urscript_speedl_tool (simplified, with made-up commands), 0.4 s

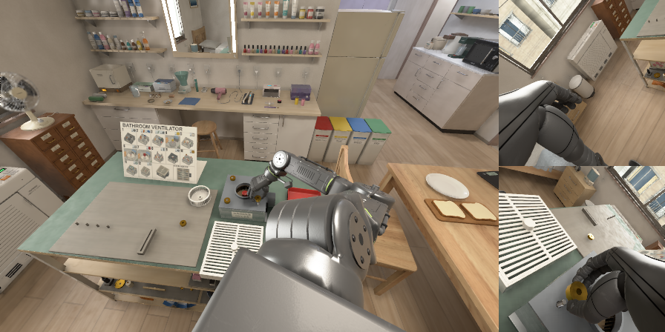R 36 617 490, 0 100 0, -98 0 -18, 19, tips 12 24 104, 21 56 105, 6 55 105, -8 35 47, -19 35 43. L -487 336 -297, 0 100 0, 89 0 -46, 81, tips 13 10 103, 18 -89 104, 3 -90 105, -11 -90 102, -24 -88 86. Base. Head -62 42. Camera 757, 0 67 74, 100 0 0

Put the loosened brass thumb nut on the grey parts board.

right: speedl(in_tool([0.058, 0.192, 0.010, -0.01, 0.02, 0.40]), a=5)
right: rq_move(243)
right: set_thumb([0.000, 0.000, 0.000])
right: set_index([0.000, 0.000, 0.000])
right: set_middle([0.000, 0.000, 0.000])
right: set_ring([0.000, 0.000, 0.000])
right: set_little([0.000, 0.000, 0.000])
left: speedl(in_tool([0.000, 0.000, 0.000, 0.00, 0.00, 0.00]), a=5)
left: rq_move(0)
left: set_thumb([0.000, 0.000, 0.000])
left: set_index([0.000, 0.000, 0.000])
left: set_middle([0.000, 0.000, 0.000])
left: set_ring([0.000, 0.000, 0.000])
left: set_little([0.000, 0.000, 0.000])
set_base([0.000, 0.000, 0.000])
set_head([0.00, 0.00])
